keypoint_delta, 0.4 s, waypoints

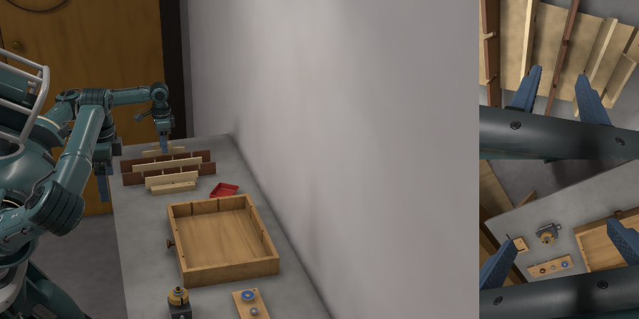R -320 734 1243, 0 100 1, -11 -1 99, 110. L -281 1000 1948, 0 100 0, -25 0 97, 42. Base. Camera 1096, 0 48 88, 100 1 0

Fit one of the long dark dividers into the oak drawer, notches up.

R512499395500499499500500499 L500549500504499489498499512 B500500500
